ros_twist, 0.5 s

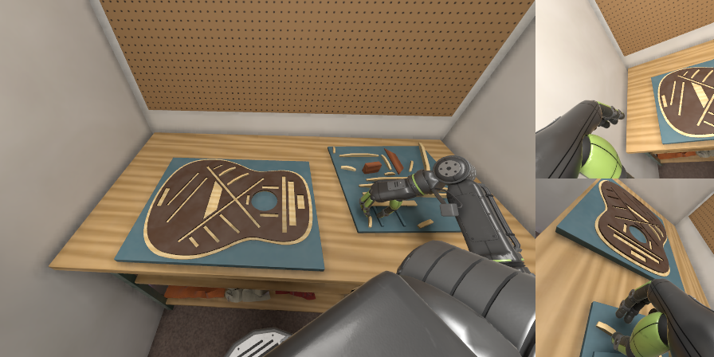R 245 -497 917, 0 0 -100, 73 68 0, 19, tips 15 30 124, 23 63 125, 6 64 125, -10 41 66, -21 39 60. L 388 283 1288, -4 -16 -99, -99 17 2, 96, tips 15 12 123, 21 -106 124, 4 -106 125, -13 -107 122, -28 -104 102. Base. Head -29 46. Camera 91 -39 1433, 61 -33 -72, -48 -88 0

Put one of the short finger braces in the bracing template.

right_twist: {linear: {x: -0.002, y: 0.003, z: -0.051}, angular: {x: 0.00, y: 0.00, z: 0.00}}
right_gripper: {position: 0.018}
right_thumb: {thumb_x: 0.000, thumb_y: 0.000, thumb_z: 0.000}
right_index: {index_x: 0.000, index_y: 0.000, index_z: 0.000}
right_middle: {middle_x: 0.000, middle_y: 0.000, middle_z: 0.000}
right_ring: {ring_x: 0.000, ring_y: 0.000, ring_z: 0.000}
right_little: {little_x: 0.000, little_y: 0.000, little_z: 0.000}
left_twist: {linear: {x: 0.000, y: 0.000, z: 0.000}, angular: {x: 0.00, y: 0.00, z: 0.00}}
left_gripper: {position: 0.096}
left_thumb: {thumb_x: 0.000, thumb_y: 0.000, thumb_z: 0.000}
left_index: {index_x: 0.000, index_y: 0.000, index_z: 0.000}
left_middle: {middle_x: 0.000, middle_y: 0.000, middle_z: 0.000}
left_ring: {ring_x: 0.000, ring_y: 0.000, ring_z: 0.000}
left_little: {little_x: 0.000, little_y: 0.000, little_z: 0.000}
cmd_vel: {linear: {x: 0.000, y: 0.000}, angular: {z: 0.000}}
head: {pan: 0.00, tilt: 0.00}
